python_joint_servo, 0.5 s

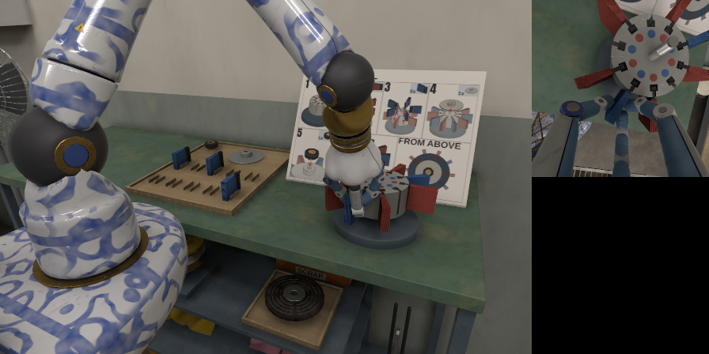R joints 18 29 -48 123 68 45 -10, 357 -325 91, 40 -2 -92, -22 -97 -7, 15, tips 0 -20 147, 10 9 144, -10 9 144. Torso joints 501. Base. Camera -208 -443 411, 80 42 -43, 45 -89 -5
arm.servo_j([0.307, 0.514, -0.846, 2.144, 1.185, 0.788, -0.176])
arm.gripper.move(0.015)
arm.move_thumb(0.000, -0.020, 0.147)
arm.move_index(0.010, 0.009, 0.144)
arm.move_middle(-0.010, 0.009, 0.144)
torso.move(0.501)
base.move(0.000, 0.000, 0.000)

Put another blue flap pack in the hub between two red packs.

arm.servo_j([0.295, 0.498, -0.859, 2.141, 1.159, 0.794, -0.152])
arm.gripper.move(0.022)
arm.move_index(0.016, 0.010, 0.147)
arm.move_middle(-0.016, 0.009, 0.147)
